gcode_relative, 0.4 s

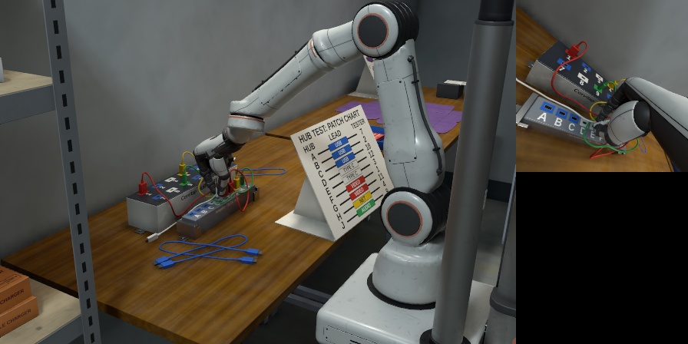R 647 -120 960, 5 -23 -97, 97 -22 10, 0, tips 19 53 176, 23 77 178, 10 64 89, -14 61 80, -32 60 72. Base. Camera -224 1035 1560, 50 -79 -36, -84 -54 1

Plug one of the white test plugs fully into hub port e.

G91 G1 X1.0 Y0.9 Z0.4 A-1.2 B-0.2 C0.1 S0.0
